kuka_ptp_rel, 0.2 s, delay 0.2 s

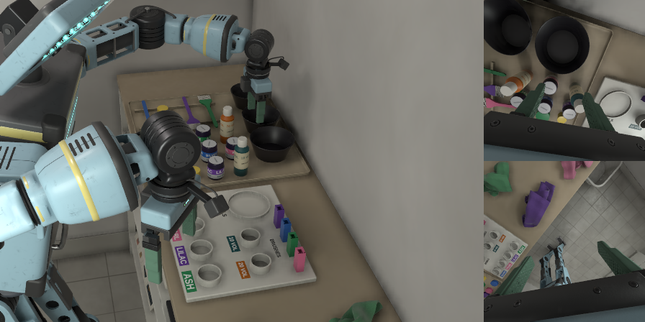R joints 8 120 26 102 -56 102 -132, 340 -439 441, 0 0 -100, -42 -91 0, 110. L joints 104 51 -95 70 92 -87 33, 552 422 174, 1 1 -100, 25 -97 0, 65. Torso joints 500. Base. Camera 369 -1248 1194, 7 81 -58, 100 -6 4

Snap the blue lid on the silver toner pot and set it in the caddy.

R: PTP_REL {A1 -0.02, A2 0.00, A3 0.00, A4 0.08, A5 0.01, A6 -0.02, A7 0.06}
L: PTP_REL {A1 -1.16, A2 5.31, A3 -0.06, A4 12.23, A5 -2.18, A6 1.18, A7 5.05}
